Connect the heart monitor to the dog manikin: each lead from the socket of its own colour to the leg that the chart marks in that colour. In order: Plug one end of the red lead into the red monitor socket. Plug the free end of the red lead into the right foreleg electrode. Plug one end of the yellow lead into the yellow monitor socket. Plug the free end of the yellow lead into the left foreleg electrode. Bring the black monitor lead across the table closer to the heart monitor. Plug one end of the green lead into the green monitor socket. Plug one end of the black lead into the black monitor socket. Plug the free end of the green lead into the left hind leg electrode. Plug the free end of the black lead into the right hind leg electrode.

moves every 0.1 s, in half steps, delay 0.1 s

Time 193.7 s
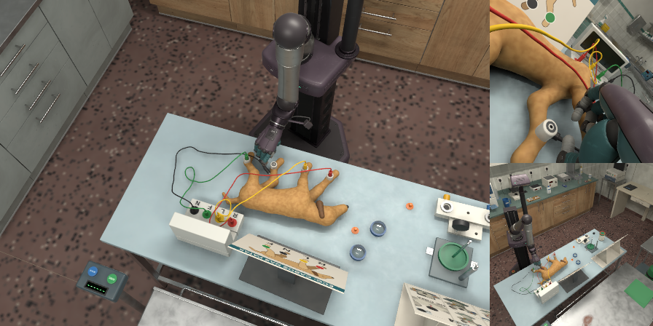C562 R490876455481596477453471417011t518529607i518566608m506544574r490540566l479539560e511747489

hold
R494518498503506503500
R490536493505512506500
R488548490
R488548490
R490540493
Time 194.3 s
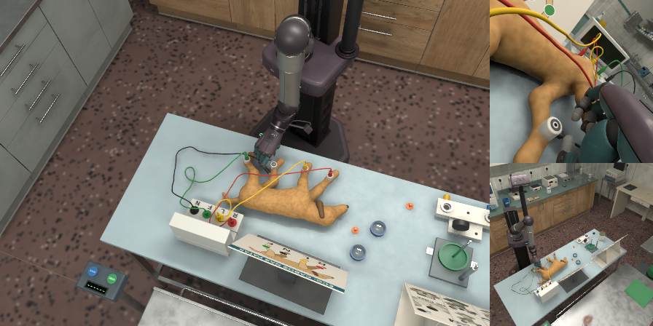C562 R489881454478596480450472418011t518529607i518566608m506544574r490540566l479539560e512753483

R492534493
R495526496
R497520497
R498512499
R498508499
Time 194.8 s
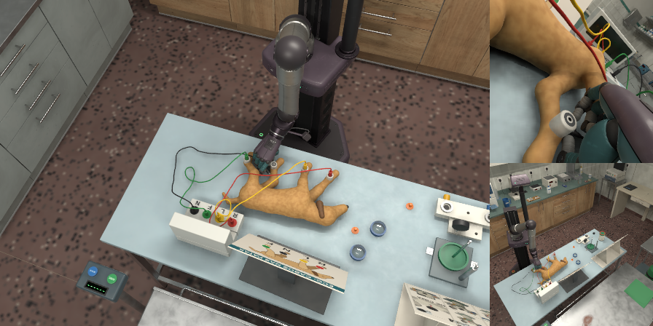C562 R488888453478596481449472418011t518529607i518566608m506544574r490540566l479539560e511759479

hold
hold
hold
Rt500505500i501495500
hold
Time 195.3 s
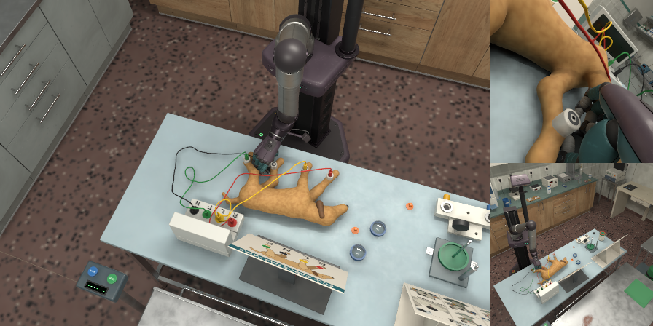C562 R487889452478596481449472419010t518529607i518565608m506544574r490540566l479539560e510760478

Ri501495500
Ri500496500
Rt500501500
Rt500501500
Rt500499499i500498499
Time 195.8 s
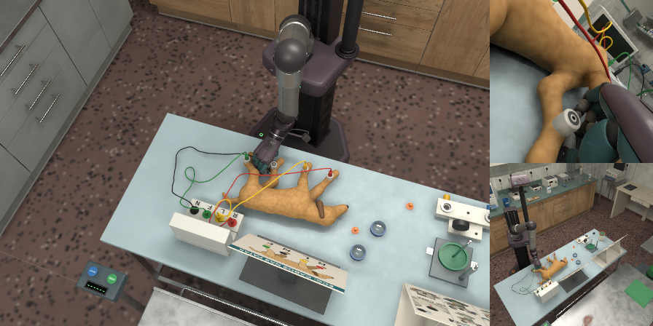C562 R487889452478596481449472419003t518534607i518559608m506544574r490540566l479539560e510760478

Rt500502498i501495497m500500498r500500498l500500498
Rt501506496i502492495m500500497r500500497
R497496503501500502500t501508496i502492496m500500497l501500497
R496492507504500507500t501508496i501492496m500500497r500500497
R495486509510500515500t501508497m500500497r500500497l501501497
